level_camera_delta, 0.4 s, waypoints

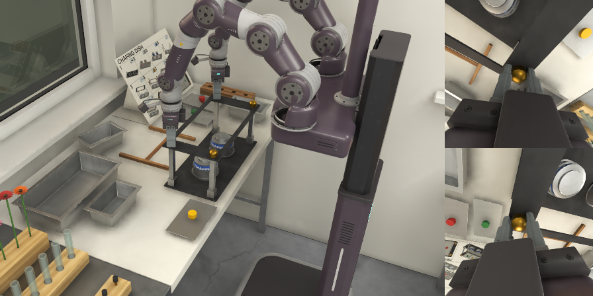R 14 892 1719, 1 100 0, 5 0 -100, 27. L -133 891 1375, 0 100 0, 3 0 -100, 27. Base. Camera 1861, 2 55 83, 100 -4 0

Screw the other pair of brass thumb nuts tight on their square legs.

R501500500500399500515 L500500501502399500515 B500500500
